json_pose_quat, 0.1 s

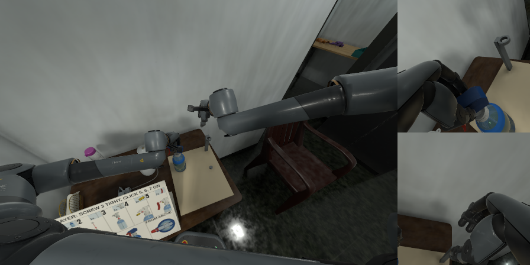R 563 36 396, 6 19 -98, 99 12 9, 36, tips 17 20 124, 26 73 125, 6 73 125, -15 73 121. L 514 167 230, 2 -2 -100, -100 8 -2, 20, tips 18 -29 124, 25 -65 125, 6 -65 124, -14 -43 57. Base. Head 6 49. Camera 128 8 804, 66 7 -75, 10 -100 0
{"right": {"position": [0.563, 0.036, 0.396], "rotation": [0.041, -0.655, -0.749, -0.093], "gripper": 0.036, "thumb": [0.017, 0.020, 0.124], "index": [0.026, 0.073, 0.125], "middle": [0.006, 0.073, 0.125], "ring": [-0.015, 0.073, 0.121]}, "left": {"position": [0.514, 0.167, 0.230], "rotation": [0.002, 0.680, -0.733, 0.013], "gripper": 0.020, "thumb": [0.018, -0.029, 0.124], "index": [0.025, -0.065, 0.125], "middle": [0.006, -0.065, 0.124], "ring": [-0.014, -0.043, 0.057]}, "base": [0.000, 0.000, 0.000], "head": [0.100, 0.849]}

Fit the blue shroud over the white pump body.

{"right": {"index": [0.025, 0.073, 0.125]}, "left": {"position": [0.514, 0.168, 0.221], "gripper": 0.005, "thumb": [0.022, -0.059, 0.112], "index": [0.023, -0.046, 0.118], "middle": [0.006, -0.051, 0.118], "ring": [-0.013, -0.043, 0.057]}, "head": [0.101, 0.848]}
